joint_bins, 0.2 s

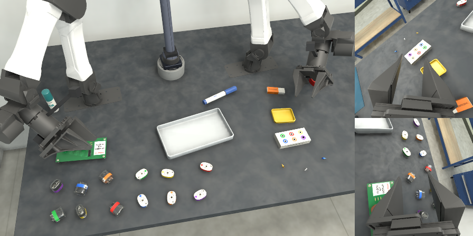R joints -38 -9 133 48 37 52, 320 -303 128, 56 58 -59, 79 -16 59, 56. L joints -47 -17 146 33 32 80, 319 335 127, 74 -45 -50, -67 -59 -45, 46. Camera 788 -183 820, -56 15 -81, 26 97 -1

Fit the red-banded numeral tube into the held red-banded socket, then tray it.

167 113 132 106 153 155 190 148 140 113 122 131 140 158
